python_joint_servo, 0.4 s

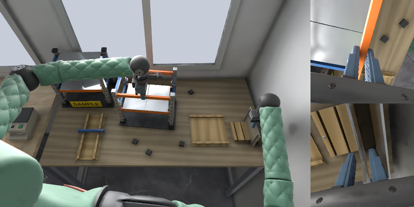R joints 8 51 3 90 45 -99 172, 658 -736 134, 1 -9 -100, 9 -99 9, 24. L joints 75 17 -84 102 -104 94 -7, 684 -129 290, 0 0 -100, -100 0 0, 11. Torso joints 911. Base. Camera 51 -285 1107, 58 9 -81, 11 -99 -3
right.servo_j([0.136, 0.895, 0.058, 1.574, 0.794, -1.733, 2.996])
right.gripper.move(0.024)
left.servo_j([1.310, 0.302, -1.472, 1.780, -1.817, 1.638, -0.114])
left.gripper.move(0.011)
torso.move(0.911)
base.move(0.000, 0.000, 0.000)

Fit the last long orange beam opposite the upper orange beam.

right.servo_j([0.136, 0.893, 0.057, 1.571, 0.792, -1.730, 2.994])
right.gripper.move(0.000)
left.servo_j([1.310, 0.300, -1.472, 1.777, -1.816, 1.638, -0.114])
left.gripper.move(0.026)
